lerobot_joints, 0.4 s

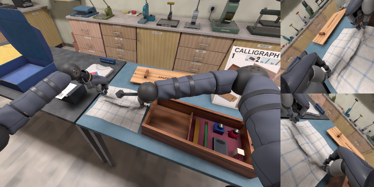R joints 86 35 -100 115 44 -84 97, 521 -102 38, 0 0 -100, 98 -18 0, 0, tips 15 38 125, 19 51 126, 6 45 63, -10 43 56, -22 41 51. L joints 67 30 -65 76 76 -61 -15, 643 91 40, 1 0 -100, -59 81 0, 0, tips 11 -39 125, 18 -48 125, 6 -44 64, -10 -41 58, -21 -40 52. Torso joints 610. Base. Head -11 45. Camera 130 -15 524, 69 -13 -71, -19 -98 0
{"right_j1.pos": 85.8, "right_j2.pos": 34.7, "right_j3.pos": -99.7, "right_j4.pos": 115.5, "right_j5.pos": 44.2, "right_j6.pos": -83.7, "right_j7.pos": 97.3, "right_grip.pos": 0, "right_thumb_x.pos": 15.2, "right_thumb_y.pos": 38.1, "right_thumb_z.pos": 124.6, "right_index_x.pos": 19.4, "right_index_y.pos": 50.9, "right_index_z.pos": 125.7, "right_middle_x.pos": 6.3, "right_middle_y.pos": 44.8, "right_middle_z.pos": 62.8, "right_ring_x.pos": -10.1, "right_ring_y.pos": 42.7, "right_ring_z.pos": 56.1, "right_little_x.pos": -21.6, "right_little_y.pos": 41.4, "right_little_z.pos": 51.1, "left_j1.pos": 67.3, "left_j2.pos": 29.6, "left_j3.pos": -65.4, "left_j4.pos": 76.2, "left_j5.pos": 76.3, "left_j6.pos": -60.8, "left_j7.pos": -14.9, "left_grip.pos": 0, "left_thumb_x.pos": 10.9, "left_thumb_y.pos": -39.1, "left_thumb_z.pos": 124.6, "left_index_x.pos": 18.3, "left_index_y.pos": -48.4, "left_index_z.pos": 124.7, "left_middle_x.pos": 6.2, "left_middle_y.pos": -43.6, "left_middle_z.pos": 63.7, "left_ring_x.pos": -9.6, "left_ring_y.pos": -40.6, "left_ring_z.pos": 57.6, "left_little_x.pos": -21.2, "left_little_y.pos": -40.2, "left_little_z.pos": 51.9, "t1.pos": 609.7, "forward.pos": 0.0, "left.pos": 0.0, "turn_left.pos": 0.0, "pan.pos": -11.0, "tilt.pos": 45.1}

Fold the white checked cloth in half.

{"right_j1.pos": 88.7, "right_j2.pos": 34.9, "right_j3.pos": -99.0, "right_j4.pos": 116.1, "right_j5.pos": 47.3, "right_j6.pos": -84.6, "right_j7.pos": 96.5, "right_grip.pos": 0, "right_thumb_x.pos": 16.6, "right_thumb_y.pos": 51.6, "right_thumb_z.pos": 120.1, "right_index_x.pos": 19.3, "right_index_y.pos": 36.9, "right_index_z.pos": 120.0, "right_middle_x.pos": 6.3, "right_middle_y.pos": 44.6, "right_middle_z.pos": 62.9, "right_ring_x.pos": -10.1, "right_ring_y.pos": 43.2, "right_ring_z.pos": 55.8, "right_little_x.pos": -21.2, "right_little_y.pos": 41.5, "right_little_z.pos": 51.8, "left_j1.pos": 69.1, "left_j2.pos": 29.7, "left_j3.pos": -64.7, "left_j4.pos": 77.0, "left_j5.pos": 76.9, "left_j6.pos": -63.0, "left_j7.pos": -13.9, "left_grip.pos": 0, "left_thumb_x.pos": 16.1, "left_thumb_y.pos": -53.6, "left_thumb_z.pos": 119.8, "left_index_x.pos": 19.8, "left_index_y.pos": -35.7, "left_index_z.pos": 119.0, "left_middle_x.pos": 6.2, "left_middle_y.pos": -45.1, "left_middle_z.pos": 62.5, "left_ring_x.pos": -10.1, "left_ring_y.pos": -41.8, "left_ring_z.pos": 56.3, "left_little_x.pos": -21.3, "left_little_y.pos": -41.4, "left_little_z.pos": 50.7, "t1.pos": 610.3, "forward.pos": -0.1, "left.pos": 0.0, "turn_left.pos": 0.0, "pan.pos": -10.9, "tilt.pos": 45.1}
